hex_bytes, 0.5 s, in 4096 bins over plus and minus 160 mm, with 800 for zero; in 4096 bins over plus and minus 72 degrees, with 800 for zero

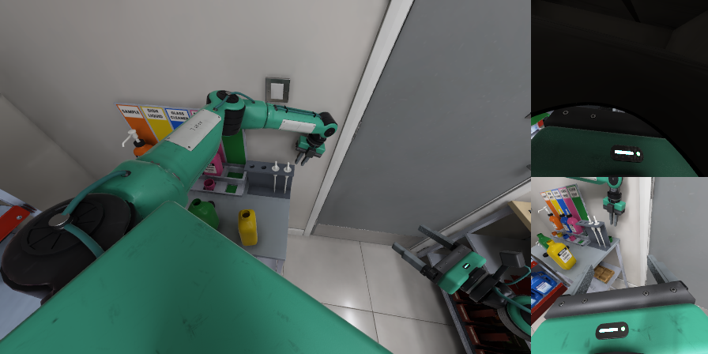R 393 489 195, -44 30 85, 89 1 46, 100. L 154 592 590, -30 95 3, 95 30 -10, 18. Base. Camera 739, 0 76 65, 100 0 0

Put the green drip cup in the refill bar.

8037FA8028008008001777FF8588E5800800800D60800800800
